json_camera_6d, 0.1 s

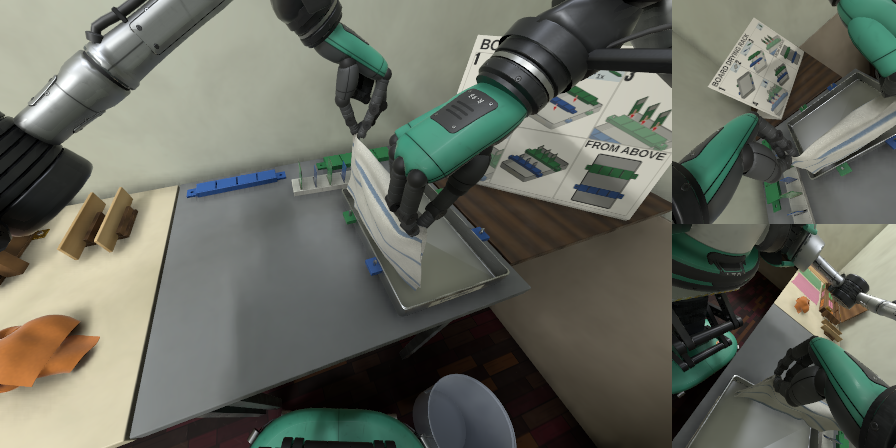R 95 -4 265, 0 65 76, -96 22 -19, 0, tips 18 39 123, 23 55 124, 4 45 125, -10 43 56, -22 42 51. L 39 -161 373, 0 65 76, -95 23 -19, 0, tips 13 -40 122, 25 -48 125, 5 -54 123, -10 -43 56, -22 -42 51. Base. Head 1 32. Camera 370, -1 -65 -76
{"right": {"position": [0.095, -0.004, 0.265], "rotation": [0.293, 0.723, -0.626, -0.956, 0.224, -0.188], "gripper": 0.000, "thumb": [0.018, 0.039, 0.123], "index": [0.023, 0.055, 0.124], "middle": [0.004, 0.045, 0.125], "ring": [-0.010, 0.043, 0.056], "little": [-0.022, 0.042, 0.051]}, "left": {"position": [0.039, -0.161, 0.373], "rotation": [0.302, 0.724, -0.620, -0.953, 0.231, -0.194], "gripper": 0.000, "thumb": [0.013, -0.040, 0.122], "index": [0.025, -0.048, 0.125], "middle": [0.005, -0.054, 0.123], "ring": [-0.010, -0.043, 0.056], "little": [-0.022, -0.042, 0.051]}, "base": [0.000, 0.000, 0.000], "head": [0.025, 0.565]}

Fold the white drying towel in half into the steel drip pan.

{"right": {"position": [0.090, 0.002, 0.266], "rotation": [0.292, 0.723, -0.626, -0.957, 0.223, -0.188], "gripper": 0.000, "thumb": [0.017, 0.050, 0.119], "index": [0.022, 0.050, 0.122], "middle": [0.005, 0.039, 0.120], "ring": [-0.010, 0.043, 0.056], "little": [-0.021, 0.041, 0.052]}, "left": {"position": [0.036, -0.159, 0.372], "rotation": [0.301, 0.719, -0.626, -0.953, 0.229, -0.196], "gripper": 0.000, "thumb": [0.017, -0.049, 0.119], "index": [0.021, -0.039, 0.121], "middle": [0.005, -0.053, 0.122], "ring": [-0.010, -0.042, 0.056], "little": [-0.021, -0.041, 0.051]}, "base": [0.000, 0.000, 0.000], "head": [0.025, 0.565]}
